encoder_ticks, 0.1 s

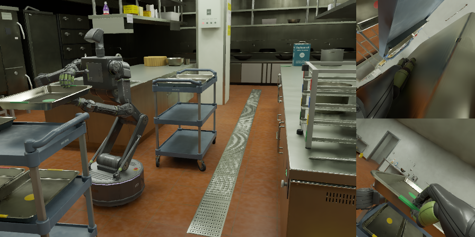R joints 73 19 -75 131 12 -80 69, 425 93 1020, 51 36 -78, 64 44 63, 0, tips 17 39 121, 21 51 125, 6 49 123, -13 46 120, -28 50 109. L joints 15 19 -10 100 140 -15 68, 579 190 1034, 39 -21 90, -79 43 44, 29, tips 55 -104 74, 29 -143 93, 4 -154 100, -18 -146 97, -40 -123 85. Torso joints 350. Base. Camera 1703 1731 1314, -82 -51 -26, -52 85 -2
2878,2269,1194,3544,2185,1141,2833,0,17,39,121,21,51,125,6,49,123,-13,46,120,-28,50,109,2215,2265,1938,3186,3642,1873,2825,29,55,-104,74,29,-143,93,4,-154,100,-18,-146,97,-40,-123,85,350,0,0,2048

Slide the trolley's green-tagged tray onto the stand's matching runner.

2882,2260,1193,3548,2191,1126,2834,0,16,67,107,18,23,109,5,40,117,-11,41,118,-28,50,109,2210,2262,1947,3197,3644,1868,2820,28,54,-104,76,27,-144,95,4,-152,104,-17,-146,97,-40,-122,86,350,-22,13,2076
